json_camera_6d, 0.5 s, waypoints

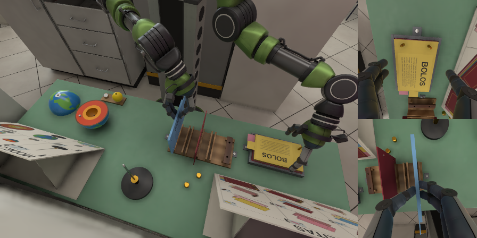R -3 -17 616, -5 74 67, -96 -22 17, 1, tips 0 -9 144, 12 9 146, -12 9 146. L 382 103 615, -3 55 83, -31 79 -54, 118, tips 0 68 145, 12 -68 146, -12 -67 147. Base. Camera 653, -1 -55 -83
{"right": {"position": [-0.003, -0.017, 0.616], "rotation": [-0.273, 0.634, -0.724, -0.960, -0.223, 0.168], "gripper": 0.001, "thumb": [0.000, -0.009, 0.144], "index": [0.012, 0.009, 0.146], "middle": [-0.012, 0.009, 0.146]}, "left": {"position": [0.382, 0.103, 0.615], "rotation": [0.951, 0.275, -0.143, -0.308, 0.787, -0.535], "gripper": 0.118, "thumb": [0.000, 0.068, 0.145], "index": [0.012, -0.068, 0.146], "middle": [-0.012, -0.067, 0.147]}, "base": [0.000, 0.000, 0.000]}

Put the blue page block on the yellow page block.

{"right": {"position": [-0.001, -0.059, 0.510], "rotation": [-0.106, 0.793, -0.601, -0.966, 0.061, 0.251], "gripper": 0.001, "thumb": [0.000, 0.011, 0.133], "index": [0.012, -0.006, 0.138], "middle": [-0.012, -0.007, 0.138]}, "left": {"position": [0.289, 0.059, 0.545], "rotation": [0.799, 0.591, -0.112, -0.486, 0.525, -0.699], "gripper": 0.120, "thumb": [0.000, 0.069, 0.145], "index": [0.012, -0.068, 0.146], "middle": [-0.012, -0.067, 0.147]}, "base": [0.000, 0.000, 0.000]}
